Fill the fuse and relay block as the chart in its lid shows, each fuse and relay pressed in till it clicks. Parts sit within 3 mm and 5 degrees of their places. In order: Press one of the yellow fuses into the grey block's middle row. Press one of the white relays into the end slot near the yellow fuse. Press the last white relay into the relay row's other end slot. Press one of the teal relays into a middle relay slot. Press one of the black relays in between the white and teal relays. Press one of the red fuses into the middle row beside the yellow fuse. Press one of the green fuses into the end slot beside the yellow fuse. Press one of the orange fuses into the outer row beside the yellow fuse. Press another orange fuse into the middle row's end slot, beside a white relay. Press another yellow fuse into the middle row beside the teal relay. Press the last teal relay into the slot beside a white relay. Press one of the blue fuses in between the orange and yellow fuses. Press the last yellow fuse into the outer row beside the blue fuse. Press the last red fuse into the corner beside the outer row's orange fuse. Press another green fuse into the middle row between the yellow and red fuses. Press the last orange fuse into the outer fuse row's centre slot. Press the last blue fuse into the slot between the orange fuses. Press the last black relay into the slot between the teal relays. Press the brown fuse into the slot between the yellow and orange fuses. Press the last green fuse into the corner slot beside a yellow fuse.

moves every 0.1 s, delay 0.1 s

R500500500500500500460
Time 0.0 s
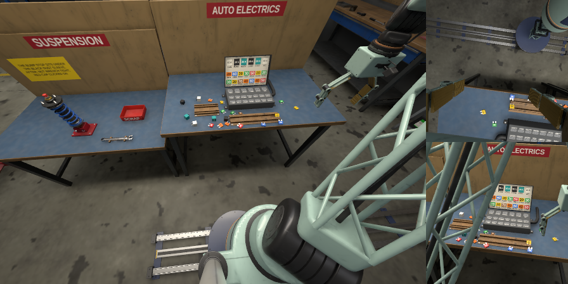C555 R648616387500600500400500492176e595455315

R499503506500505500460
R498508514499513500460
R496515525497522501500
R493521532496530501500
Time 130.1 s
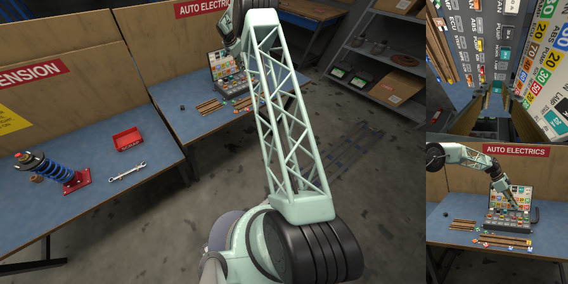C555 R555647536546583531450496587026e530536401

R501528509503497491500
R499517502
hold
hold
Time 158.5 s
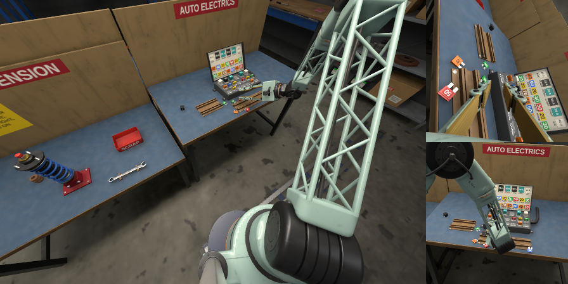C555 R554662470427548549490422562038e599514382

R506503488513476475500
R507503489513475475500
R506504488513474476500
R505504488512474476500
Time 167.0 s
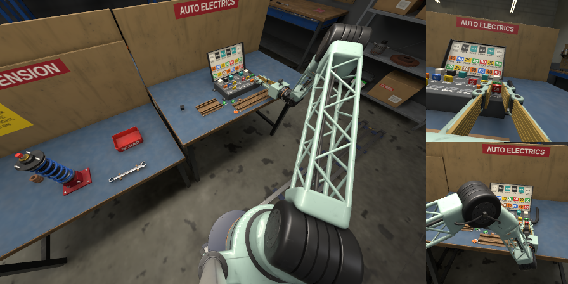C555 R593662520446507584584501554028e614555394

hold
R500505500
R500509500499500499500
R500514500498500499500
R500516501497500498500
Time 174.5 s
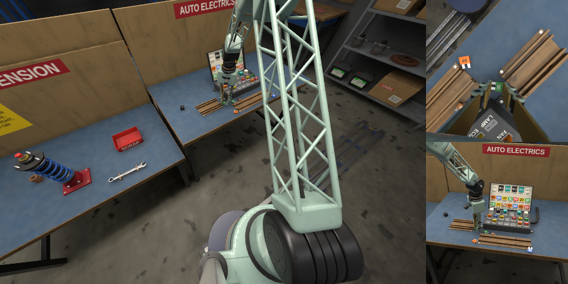C555 R523675468498600500407498536033e534507385

R504470491503500501500
R507468484
R512482473
R514503468
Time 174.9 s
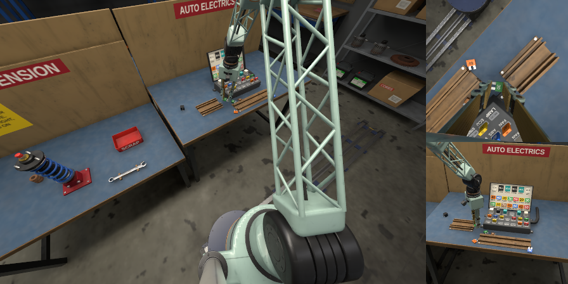C555 R524664465498600505407496536033e535496378

R512522473497500499500
R507529483496500499500
R503528493496500499500
R502520497497500499500
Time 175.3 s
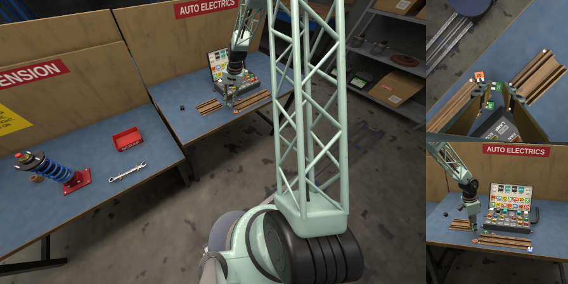C555 R529670454498600503407497536033e538494376

R501511499
R500507500500500500500
R499503500
R500501500
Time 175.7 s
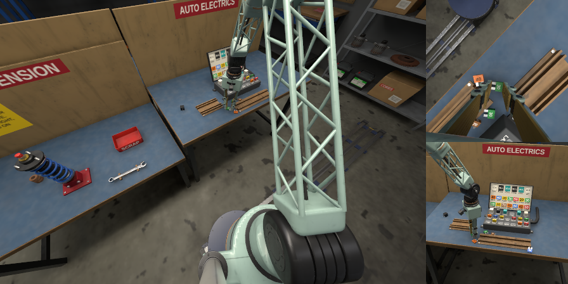C555 R529676453498600500407499536033e537499380

R500501500
hold
hold
hold
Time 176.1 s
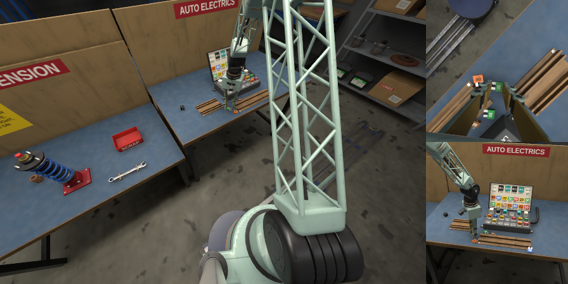C555 R529676453498600500407498536033e537499380

R500500500500500500510
R500500500500500500509
hold
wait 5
R500497500
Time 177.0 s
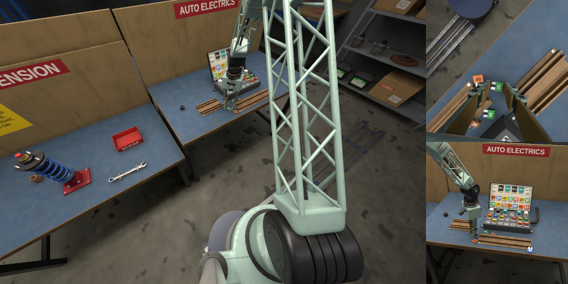C555 R529676453498600500407498536042e537499380

R500492500
R500487500500504500500
R499484500500510499500
R498485501500518499500
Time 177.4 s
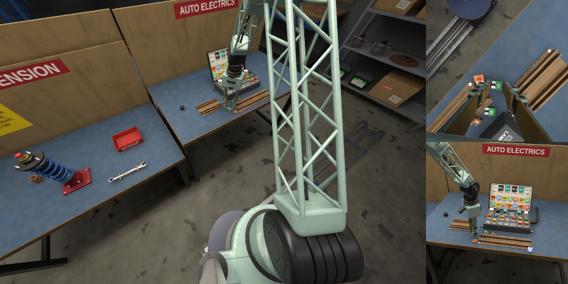C555 R529672453498600500408498540042e537497379

R497488501500527498500
R498492501499532497496
R497495501499534497500
R497498501499534496500
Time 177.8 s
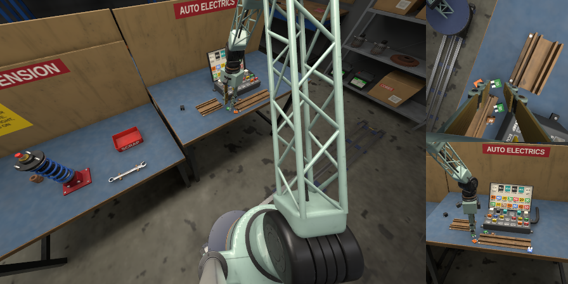C555 R528668454502600500431501573042e536494376

R497500501500534496500
R497501502501534495500
R497502501501534495500
R496504501501534495500
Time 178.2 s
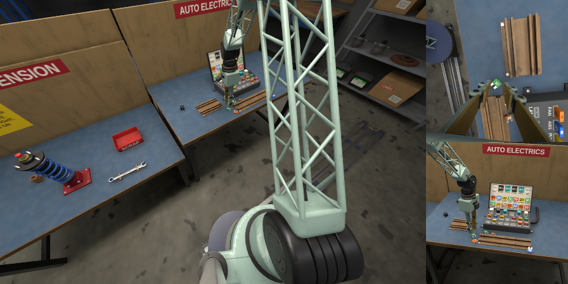C555 R527667454507600498476504597038e532496377

R497506501502533495500
R497506501502531495500
R498508501502526496500
R499509500501519497500
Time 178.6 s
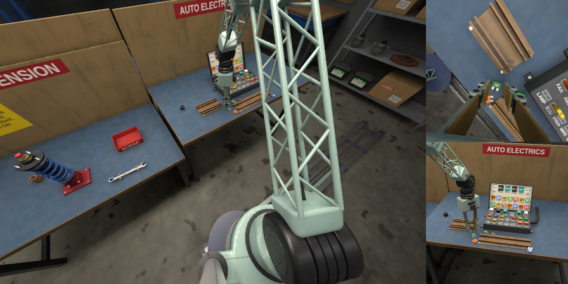C555 R525670455512599495523502597038e528499379

R499507500501510498500
hold
hold
R500500500500500500500
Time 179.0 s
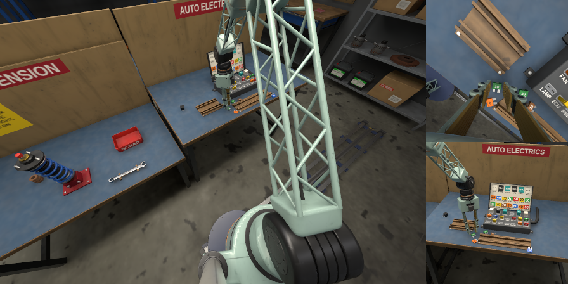C555 R525672455514599495536500593038e527501381

hold
R500501500
R500504500
R500509500
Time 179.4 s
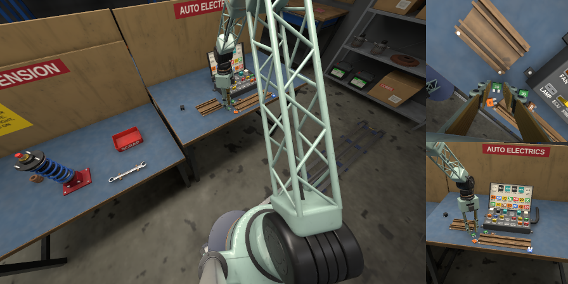C555 R525672455514599494536500593038e527501381

R500510500
R500508500
R500504500
R500502500
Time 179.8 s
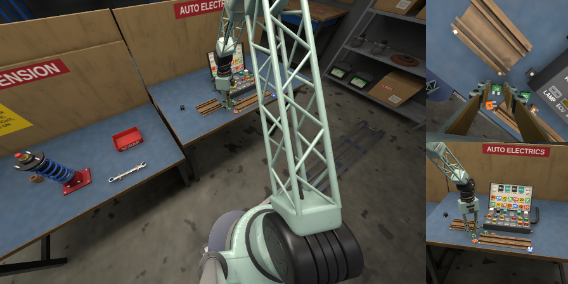C555 R525676455514599494536500593038e526504382

hold
R500500500500500500480
hold
hold
hold
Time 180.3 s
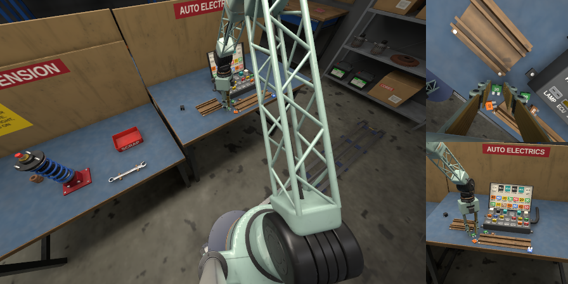C555 R525676455514599494536500593035e526504382

hold
hold
hold
hold
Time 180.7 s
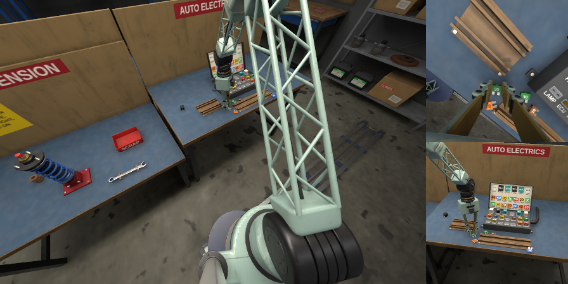C555 R525676455514599494536500593028e526504382

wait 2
R500497500
R501492500
R503483504500502504500
R505476509500504508500
R509471517500506515500
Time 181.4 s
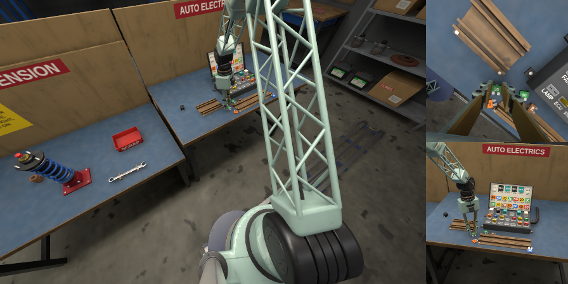C555 R526673455513599495537500593028e528502381

R512471523500508520500
R515474526500508524500
R514477527502508526500
R514480528505508527500
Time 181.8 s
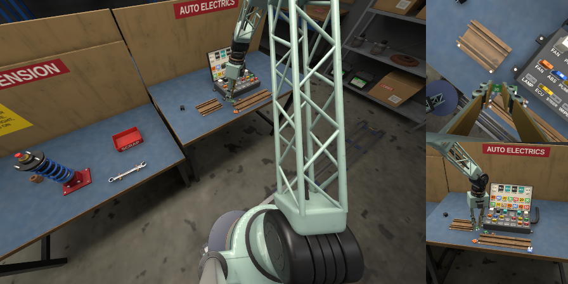C555 R530661463489599494545510589028e543498380

R513481528507507527500
R514483527508507526500
R514485527509508526500
R514486527511508525500
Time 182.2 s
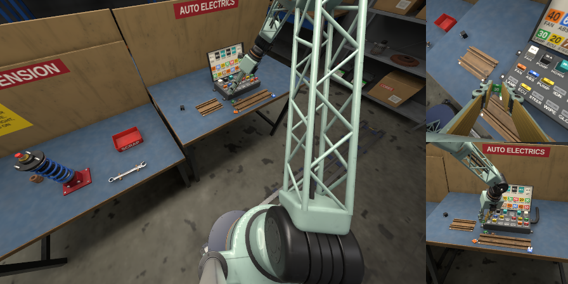C555 R535653474455589504548520586028e563501381

R514487527513508524500
R514489527514510522500
R514490527515511521500
R515491527516512519500
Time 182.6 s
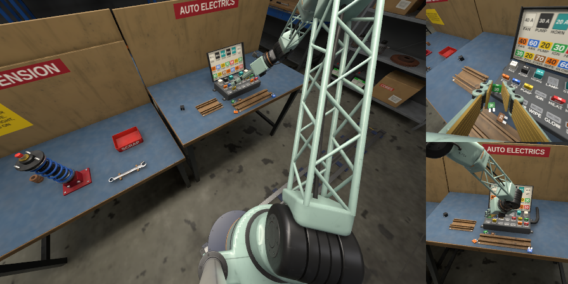C555 R541648485431569523550522583028e580507383

R515494528518513517500
R515496528518515515500
R516499528518517513500
R517503529518518509500
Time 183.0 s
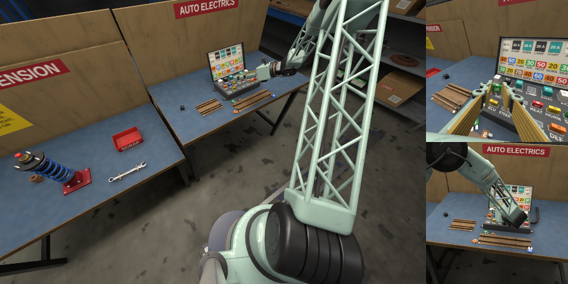C555 R547645497424543549560516579028e589515385

R517509529518519506500
R515519527516520502500
R514529523513519500500
R509533515508514499500
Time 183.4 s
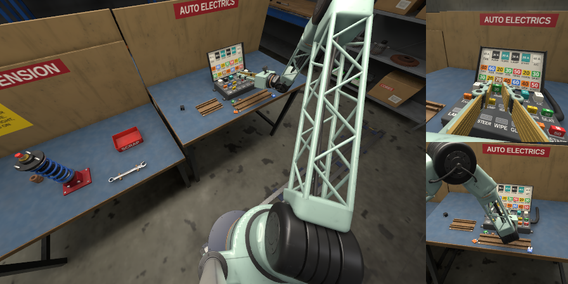C555 R553648509436522574576505564028e591526391

R506530508503508500500
R502518502
hold
R500500500
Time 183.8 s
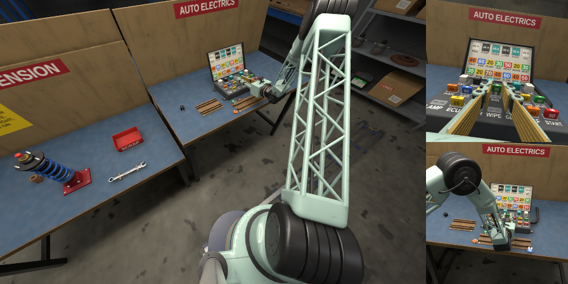C555 R556659513446517583584500554028e589537397

hold
R500501500500500499500
R500502500
R500503500
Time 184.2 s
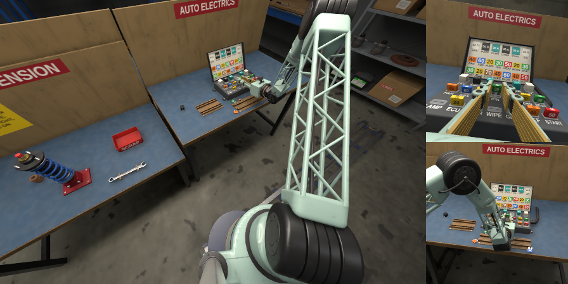C555 R556659513447518583584500554028e589537397

R500504500
R500504500
R500505500
R500506500
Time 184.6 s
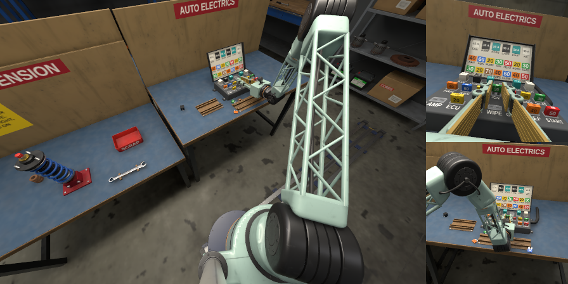C555 R556661513447518583584499554028e589538397

hold
hold
hold
R500505500
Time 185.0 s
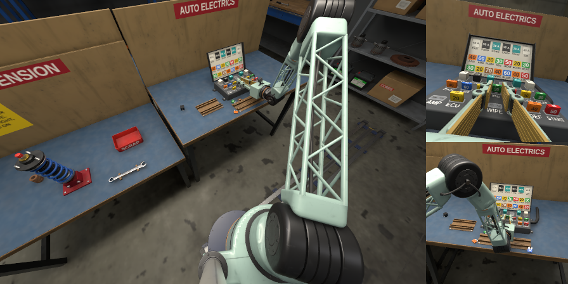C555 R556662513447517583584499554028e589539398

R500508500
R500512500498500499500
R500515500
R500513500
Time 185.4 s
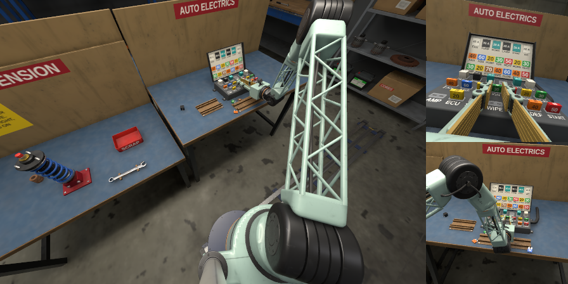C555 R556664513447517583584499554028e589541398

R500511500
R500506500
R500500500499500499500
R500499500
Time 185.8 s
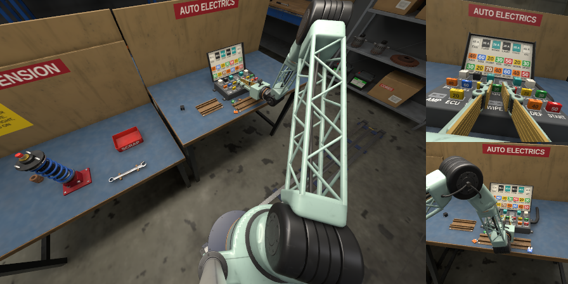C555 R556664513446517583584500554028e589541398

hold
hold
R500499500500500500510
R500499500501501500505
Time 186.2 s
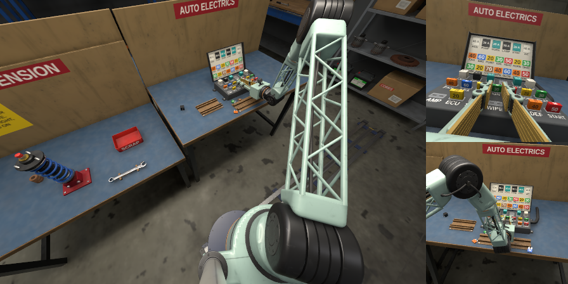C555 R556664513447518583584500554028e589540398

hold
R500501500500500500500
hold
hold
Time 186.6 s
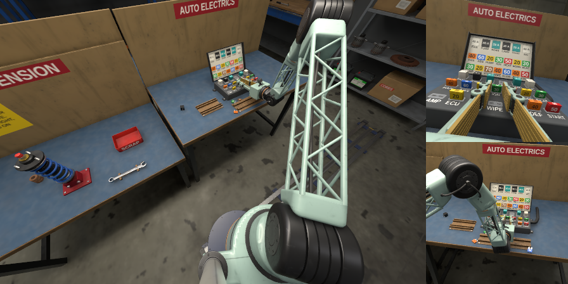C555 R556664513447517583584500554033e589540398

R502499497
R505496492
R506490488500498499500
R503484486499496496500
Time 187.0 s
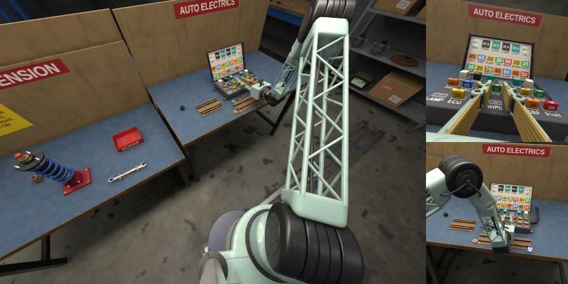C555 R557663511447517583584500554033e590539397

R500480482499491492500
R496481476498485487500
R496487472497482483503
R494491470497480480500
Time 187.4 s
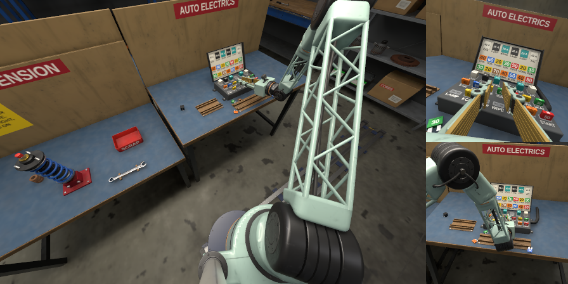C555 R557655502439527575575489565033e593528391

R494494470498479478500
R494497472498478477500
R494498473499478476500
R494500474499478476500
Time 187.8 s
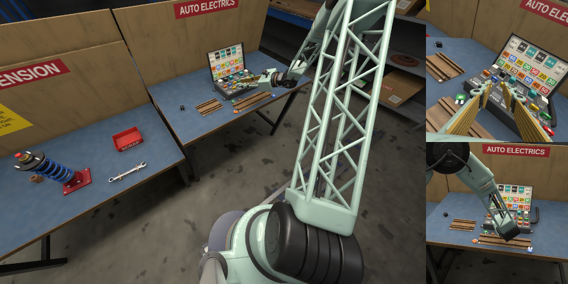C555 R554653490432548555547471583036e592514384

R494501473500479476500
R494502474500479476500
R493502474500478475500
R494503475501478475500
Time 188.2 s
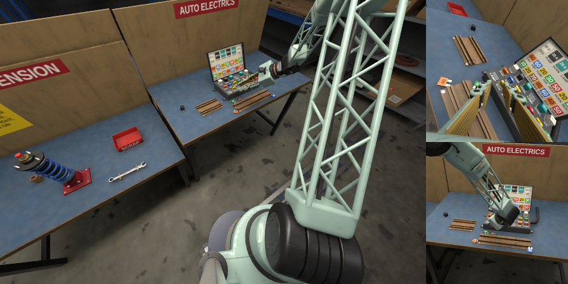C555 R551653479438569537509460591036e586503378

R493504475502478475500
R493505474502477475500
R492505474502476475500
R493506474502475476500
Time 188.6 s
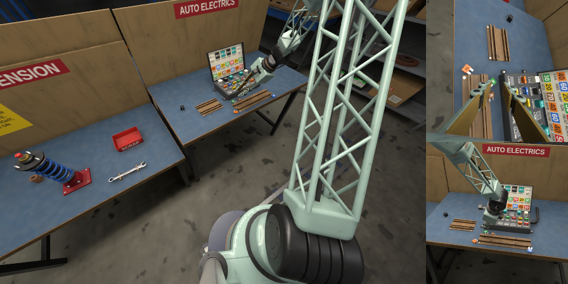C555 R548655468456587523466460585036e574493374

R493508473503474476500
R493509474503473477500
R492510472503472477500
R492513472503470478500
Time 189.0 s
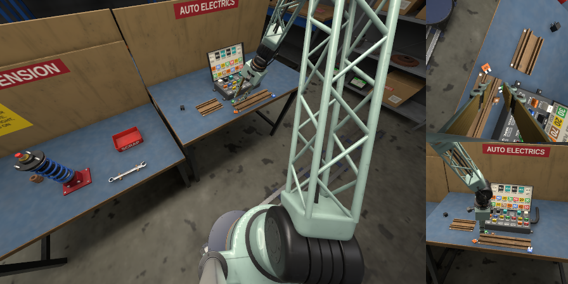C555 R546659457478596516426473562036e560486369

R491515471503469480500
R491519472503470482500
R492522477501474486500
R494524483499482491500
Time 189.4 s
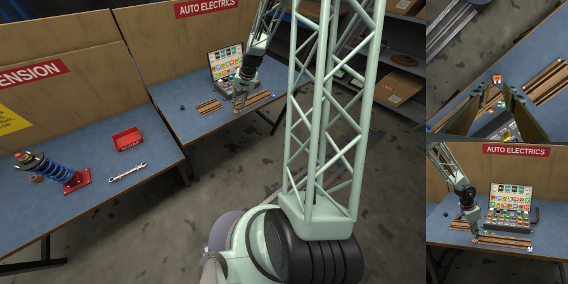C555 R542666445497599517403494522036e547483367

R497520491498490495500
R499510496
R499501499
hold
